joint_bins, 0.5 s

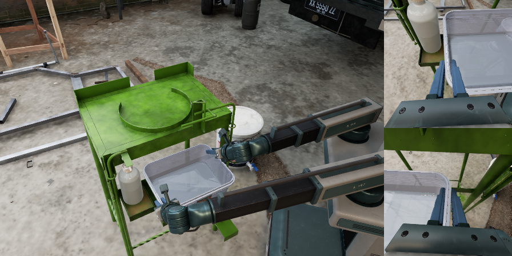R joints -40 80 109 -51 -83 -90, 644 88 817, 59 -51 -62, -70 -71 -8, 13. L joints 33 131 165 51 -83 101, 761 404 816, 51 -59 -62, -71 -70 8, 13. Torso joints 476. Camera 464 1011 1728, 21 -74 -64, -96 -28 0

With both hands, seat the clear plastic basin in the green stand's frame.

136 130 130 129 134 123 0 121 131 131 127 134 133 0 128
